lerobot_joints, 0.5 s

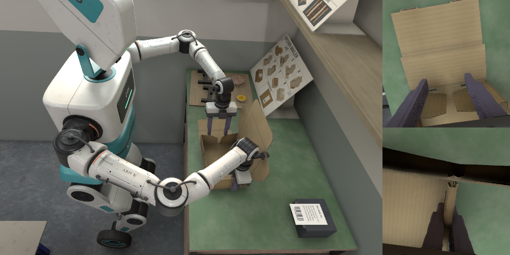R joints 82 23 -86 68 -98 86 -145, 572 -150 15, 2 1 -100, 16 -99 -1, 9. L joints 93 29 -99 89 -85 76 -23, 505 102 45, 2 -12 -99, 99 14 1, 67. Torso joints 305. Base. Camera 372 -629 897, 1 66 -75, 100 6 6
{"right_j1.pos": 81.5, "right_j2.pos": 23.4, "right_j3.pos": -86.1, "right_j4.pos": 67.6, "right_j5.pos": -97.8, "right_j6.pos": 86.4, "right_j7.pos": -145.1, "right_grip.pos": 7, "left_j1.pos": 93.1, "left_j2.pos": 29.4, "left_j3.pos": -99.5, "left_j4.pos": 88.5, "left_j5.pos": -84.6, "left_j6.pos": 75.6, "left_j7.pos": -23.5, "left_grip.pos": 52, "t1.pos": 304.6, "forward.pos": 0.0, "left.pos": 0.0, "turn_left.pos": 0.0}

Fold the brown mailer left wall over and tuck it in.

{"right_j1.pos": 80.8, "right_j2.pos": 22.0, "right_j3.pos": -86.6, "right_j4.pos": 64.7, "right_j5.pos": -97.5, "right_j6.pos": 86.4, "right_j7.pos": -146.5, "right_grip.pos": 4, "left_j1.pos": 95.3, "left_j2.pos": 42.7, "left_j3.pos": -103.3, "left_j4.pos": 93.4, "left_j5.pos": -85.0, "left_j6.pos": 78.9, "left_j7.pos": -35.6, "left_grip.pos": 12, "t1.pos": 301.5, "forward.pos": 0.0, "left.pos": 0.0, "turn_left.pos": 0.0}
